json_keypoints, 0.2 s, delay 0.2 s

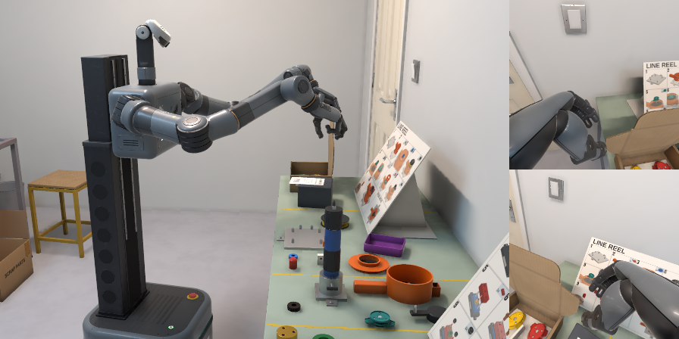R 711 -18 235, -2 40 -92, 98 18 6, 36, tips 17 21 123, 26 73 125, 6 73 125, -13 40 67. L 671 320 234, 11 -54 -83, -94 -33 9, 35, tips 17 -21 124, 26 -73 125, 6 -73 125, -13 -40 67. Base. Camera 867 -1695 582, -23 93 -27, 97 24 0
{"right": {"points": [712.9, -66.2, 344.5, 683.3, -23.0, 232.9, 738.2, -12.7, 236.4], "thumb": [16.9, 20.5, 123.4], "index": [25.9, 73.4, 124.9], "middle": [5.6, 72.7, 124.7], "ring": [-13.1, 40.4, 66.7]}, "left": {"points": [657.9, 385.3, 334.0, 645.4, 310.8, 236.7, 697.5, 329.1, 231.8], "thumb": [17.0, -21.0, 123.6], "index": [25.9, -72.8, 124.7], "middle": [5.6, -73.0, 124.5], "ring": [-13.1, -40.4, 67.2]}, "base": [0.0, 0.0, 0.000]}

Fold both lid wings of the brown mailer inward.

{"right": {"points": [745.0, -69.2, 316.6, 703.6, -5.2, 219.7, 759.4, -3.4, 213.3], "thumb": [17.0, 20.3, 123.4], "index": [26.3, 73.4, 124.9], "middle": [5.6, 72.7, 124.6], "ring": [-13.2, 40.5, 66.2]}, "left": {"points": [667.6, 377.9, 321.6, 649.9, 303.6, 224.9, 702.8, 320.1, 218.7], "thumb": [17.1, -19.9, 123.8], "index": [25.9, -72.3, 124.9], "middle": [5.6, -73.2, 124.6], "ring": [-13.1, -40.4, 67.6]}, "base": [-0.1, 0.0, 0.000]}
